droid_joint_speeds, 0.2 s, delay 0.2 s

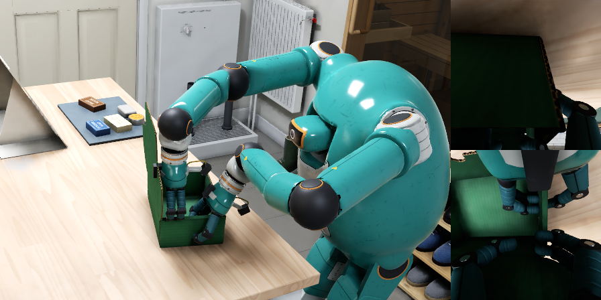R joints 104 3 -73 40 89 -96 -30, 506 104 79, -4 -10 -99, 4 99 -10, 25, tips 0 -22 129, 12 21 130, -12 21 130. L joints 80 55 -79 126 45 -83 1, 462 127 22, 53 2 -85, 2 100 3, 4, tips 0 18 130, 12 -3 129, -12 -3 128. Torso joints 478. Base. Camera 761 1395 900, -25 -86 -44, -97 24 7

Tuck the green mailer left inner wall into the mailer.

[-0.01, -0.02, 0.00, -0.04, -0.01, 0.02, -0.02, 0.80, 0.000, 0.000, 0.000, 0.000, 0.000, 0.000, 0.000, 0.000, 0.000, -0.01, 0.01, 0.00, 0.01, -0.02, 0.00, 0.01, 1.00, 0.000, 0.000, 0.000, 0.000, 0.000, 0.000, 0.000, 0.000, 0.000, -0.002, 0.000, 0.000, 0.00]
